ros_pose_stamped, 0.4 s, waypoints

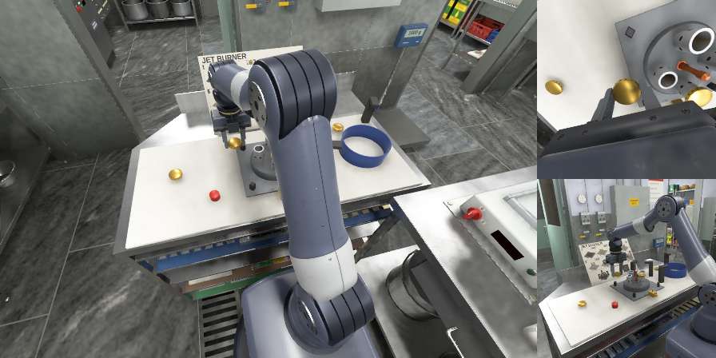R 572 111 140, 0 1 -100, 0 -100 -1, 45. Base. Head -14 52. Camera 14 136 647, 60 -15 -79, -24 -97 0
pose: {position: {x: 0.5717, y: 0.1114, z: 0.1399}, orientation: {x: -1.000, y: -0.002, z: 0.002, w: 0.004}}
gripper: {position: 0.0447}
base: {forward: 0.0000, left: 0.0000, turn_left: 0.000}
head: {pan: -0.244, tilt: 0.909}

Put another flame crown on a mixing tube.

pose: {position: {x: 0.5984, y: 0.0162, z: 0.1414}, orientation: {x: -1.000, y: -0.001, z: -0.003, w: 0.000}}
gripper: {position: 0.0347}
base: {forward: 0.0000, left: -0.0003, turn_left: 0.000}
